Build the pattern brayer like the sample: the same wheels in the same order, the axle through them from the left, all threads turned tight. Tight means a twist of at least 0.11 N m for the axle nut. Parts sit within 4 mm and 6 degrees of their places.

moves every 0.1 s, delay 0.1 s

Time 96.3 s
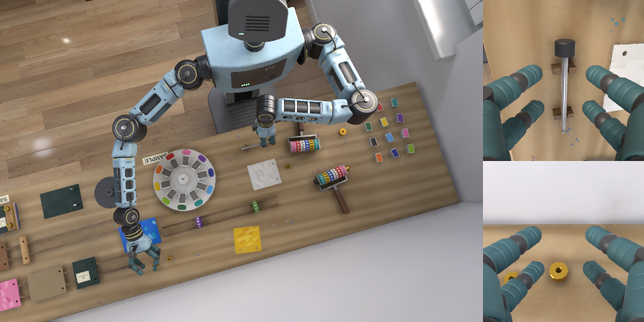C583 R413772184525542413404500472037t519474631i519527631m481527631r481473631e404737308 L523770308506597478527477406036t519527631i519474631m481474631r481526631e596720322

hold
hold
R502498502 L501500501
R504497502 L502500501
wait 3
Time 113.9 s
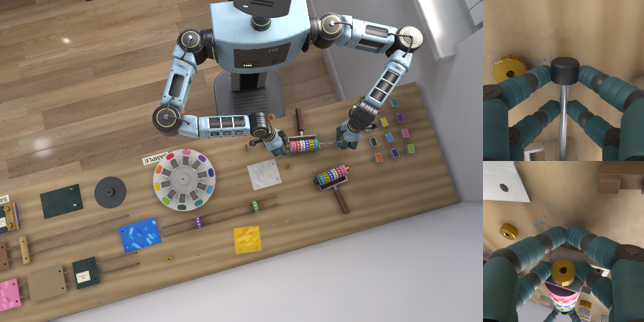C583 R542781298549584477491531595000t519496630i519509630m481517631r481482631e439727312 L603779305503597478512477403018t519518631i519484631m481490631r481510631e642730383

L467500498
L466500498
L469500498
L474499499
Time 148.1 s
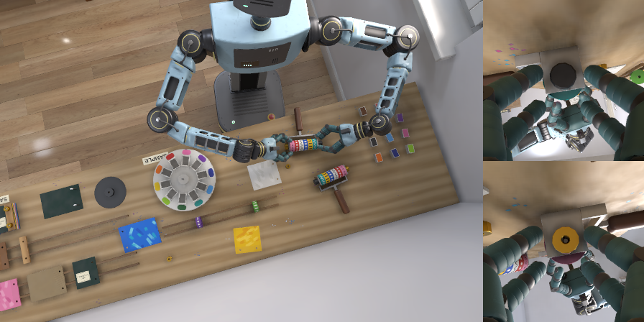C583 R545777298580559512492490599034t519475631i519525631m481525631r481475631e430742317 L581776304420558487509489401034t519525631i519475632m481475631r481525631e642735388

R498499513450499495500 L499500490551500503500
R500499513454498495500 L498501492547500503500
R501500511458499496500 L497502493542500503500
R503500508463500496500 L496503494537500503500
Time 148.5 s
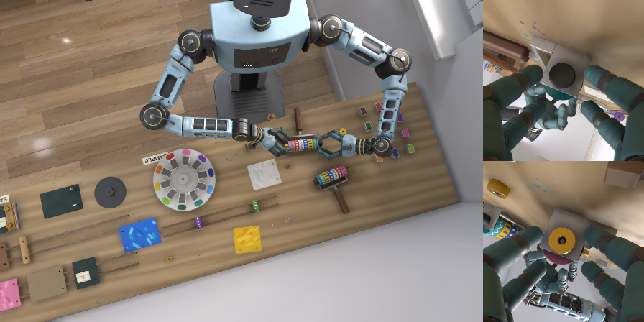C583 R545777302583552480492547588034t519475631i519525631m481525631r481475631e424742320 L581776301417552521508548412034t519525631i519475632m481475631r481525631e635741365

R504500506468500496500 L495503496531500502500
R503499504478500497500 L495502497521500501500
R501499502487500498500
hold
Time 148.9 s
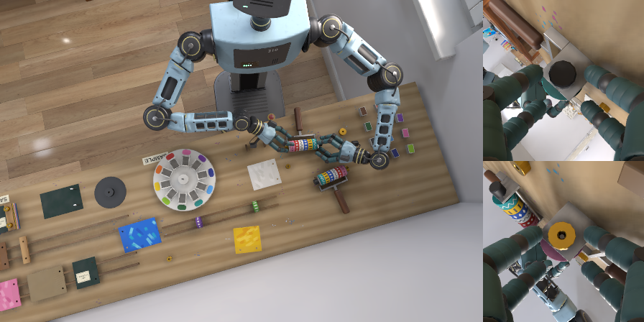C583 R546777303584543467494569572034t519475631i519525631m481525631r481475631e423750322 L580777300416543534507569428034t519525631i519475632m481475631r481525631e631743358

hold
L499499501
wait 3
R500500500t500510500i500490500m500490500r500505500 L499499501500499500500t500490500i500506499m500505500r500495500
R501500499500499500500 L499499502500498500500
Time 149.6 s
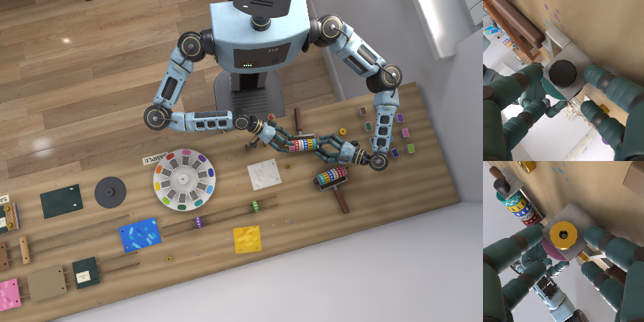C583 R546777303584541466494571570034t519475631i519525631m481525631r481475631e423751323 L580777300416542534507571429034t519525631i519475632m481475631r481525631e630743357

Rt500505500i500495500m500496500r500505500 Lt500495500i500506500m500505500r500495500
R500500500m500496500r500505500 Li500505500m500505500r500495500
R500500501500499500500r500505500 Li500499500m500505500r500495500
Rt500507498i500490497m500492498r500508498 Lt500498500i500502500m500501500r500499500
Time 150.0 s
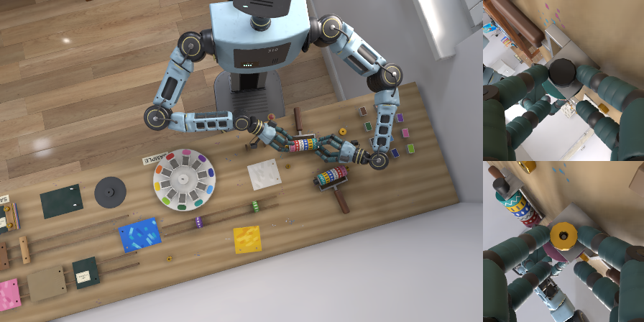C583 R547777302585541466493571570021t519481631i519519631m481518631r481480631e424751323 L580777300416542533508571430022t519518631i519480631m481481631r481519631e631743358

Rt500518493i500475489m500477490r500522490 Lt500487495i500518493m500516493r500484493
Rt500526487i500463478m500467479r500533479 Lt500476489i500534482m500531483r500469483
Rt500521490i500470484m500478487r500522487 Lt500473484i500540474m500536476r500464476
R499500501501500500500t500514495i500479491m500493496r500507496 L500499501499500500500t500476487i500537478m500522485r500478485
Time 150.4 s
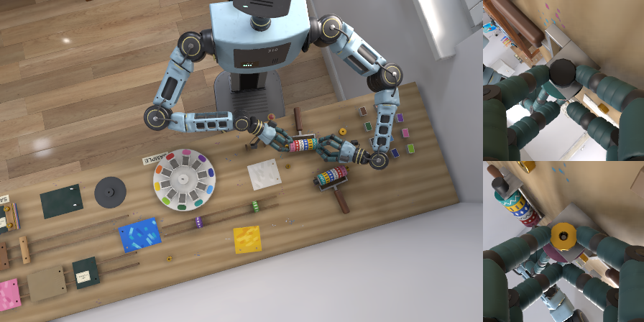C583 R547777302585541467493571570017t519484630i519517631m481504627r481494627e424751323 L580777300416542533508571430018t519516630i519482631m481494626r481506626e631743358

R499499500507500501500t500510497i500484494m500498499r500502499e501488495 L500498502493500499500t500477489i500535480m500520487r500480487
R499498498515500502500t500511496i500482493m500496498r500504498 L500497503485500498500t500478490i500534482m500519489r500481489
R499497497522500502500t500513495i500480492m500494497r500506497 L500496504477500498500t500479490i500533482m500518489r500482489
R500496496527500503500t500508497i500489496m500501500r500499500 L500496506472500497500t500479491i500532483m500517490r500483490
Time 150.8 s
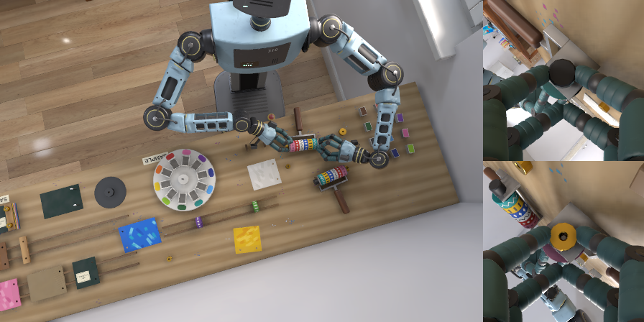C583 R547777302585544470492566575018t519483631i519517631m481505627r481493627e424748321 L580777300416545530508566426017t519515630i519482631m481495626r481505626e632743359

R500497495532500504500t500509497i500487495m500499500r500501500 L499496507467500497500t500480492i500531485m500516491r500484491
R500496493537500504500t500510496i500485494m500497499r500503499 L499496508464500496500t500481492i500530485m500515491r500485491
R500497492541501504500t500513495i500482492m500494497r500506497 L499497509459500496500i500529486m500515492r500485492
R500497491544501504500t500515494i500479491m500491495r500509496 L499498509456500495500t499482493i500528487m500513493r500487493
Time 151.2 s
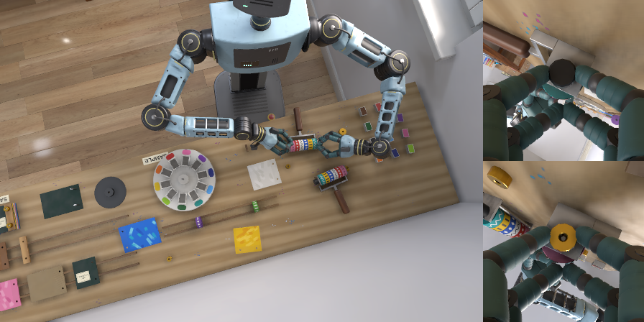C583 R547777301583554486490539592018t519483631i519517631m481506627r481492627e426738318 L580776301417555514510538408017t519516630i519482631m481495626r481505626e637740369

R500498491546500504500t500516493i500476489m500489494r500511494 L499499510454500495500t499483493i500527488m500512494r500488494
R500499491547499504500t500517493i500474488m500488494r500512494 L499500510454500495500t500484493i500526488m500511494r500489494
R501500492546499504500 L499501510455501495500t500485494i500525489m500510495r500490495
R501501493543500503500t500517493i500473487m500487493r500512494 L499502509457501495500i500524489
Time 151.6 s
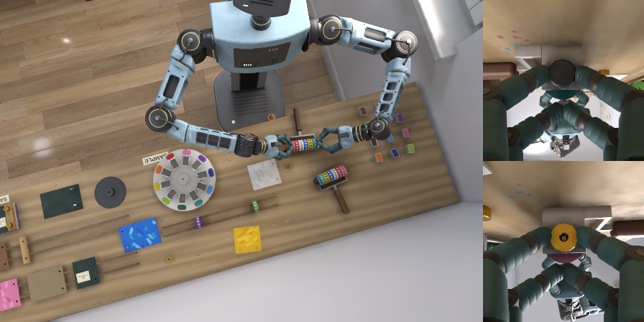C583 R547776299580559513490491599017t518484630i519517631m481505626r481494626e431738316 L579776303420559486511491401017t518516630i519482631m481495627r481506627e642736385

R500501494539500503500 L500503508461501495500t500486495i500523490m500509496r500491496
R500502495535500503500 L500503508465500496500
R500502496530500503500t500514494i500476489m500491495r500509495 L499503507469500497500m500508496r500492496
R500502497526500502500t500509497i500484494m500498499r500502499 L500504506473500497500t500487495i500522491
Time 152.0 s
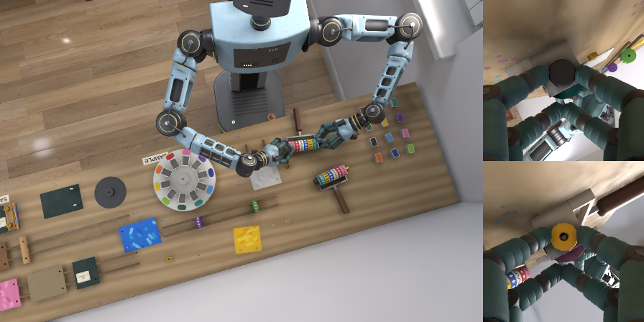C583 R547777297577550538491448585017t518484630i519517631m481505626r481494627e438744314 L579776305423551462508449415018t519516631i519482631m481494627r481506627e643730398

R500501498518500501500t500507498i499488496m500502501r500498501 L500503504482500498500i500521492m500507497r500493497
Lt500488495i500520492m500506497r500494497
Ri499487495m500500501 L500501501496500499500
Rm500499500r500501500 Li500519492m500505497r500495497
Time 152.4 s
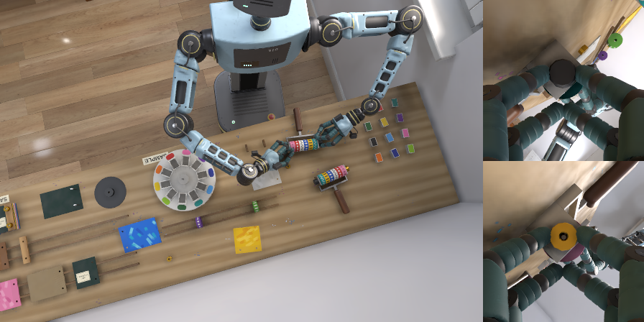C583 R547777296576541550492430571018t518483631i519517631m481507627r481492628e444747313 L579777306424542451507430429018t519516631i519482631m481494627r481506627e642727402

Lm500506497r500494497
L499500501i500520492m500507497r500493497
Ri499488496r500500499 Lt500486495i500522491m500508496r500492496
Rt500506499i499491497m500500499r500500499 Lt500489496i500517493m500506497r500494497
Rt500502500i500497499m500500499r500499500 Lt500496499i500506498m500502499r500498499
Rt500499500i500501500m500501500 Lt500501500i500499500m500499500r500501500
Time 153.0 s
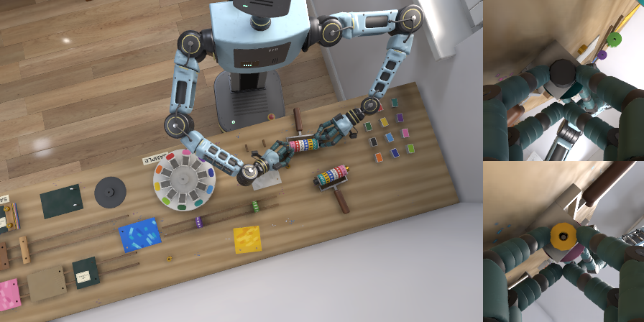C583 R547777296576541550492429570018t518483631i519517631m481506627r481491627e444747313 L579777306424542450507429430018t519516631i519482631m481494627r481506627e642727402

Rt500497500i500503500m500503501r500497501 Lt500503500i500497500m500497500r500503500
Rt500495499i500505500m500506501r500495501 Lt500505500i500495500m500495500r500505500
Rt500492500i500508500m500514503r500488503 Lt500508500i500492500m500487502r500513502
Rt500494500i500505500m500514503r500488503 Li500495500m500486503r500514503
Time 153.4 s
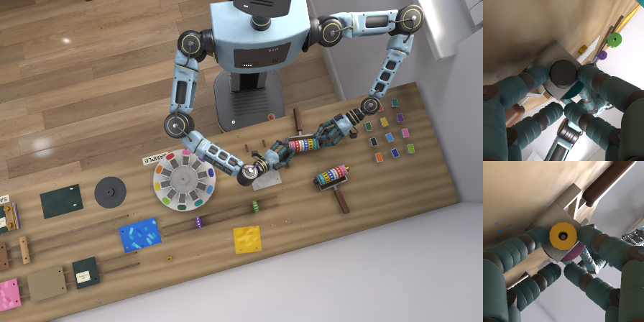C583 R548777296576541550492429570024t518480631i519520631m481509628r481489628e444747313 L579777306424542450507429430024t519520631i519479631m481491627r481509627e642727402

Rt500498500m500512502r500490502 Lt500503500i500498500m500488503r500512503
Rm500507501r500494501 Lm500492502
Rm500504501r500496501 Lr500504501
R498499501498500500500 L500499501501500500500r500503501
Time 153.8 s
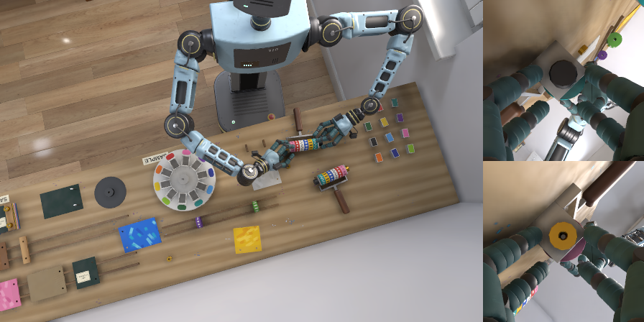C583 R548777296576541550492429570034t518475631i519525631m481523630r481477631e444747313 L579777306424542450507429430034t519526631i519475631m481477630r481523630e642727402

R497498502491500499500 L501498500508500501500
R495497503482500498500m500501500r500499500 L503497498517500502500
R495496505474500497500 L503496496527500503500
R494496506467500497500 L504496495533499503500
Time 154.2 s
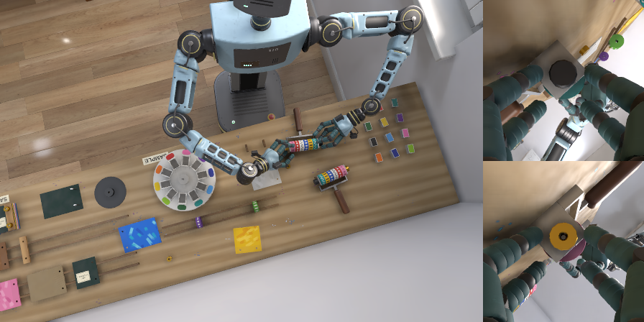C583 R547777296577546545492438578034t518475631i519525631m481525631r481475631e440745314 L580777306423546455507437423034t519525631i519475631m481476631r481525631e643728400

R495496508461500496500 L503496493539499503500
R496496509456500496500 L502496492544499504500
R497497510451500495500 L501497491549499504500e494524446
R498497511448500495500 L500499490552499504500e490520442
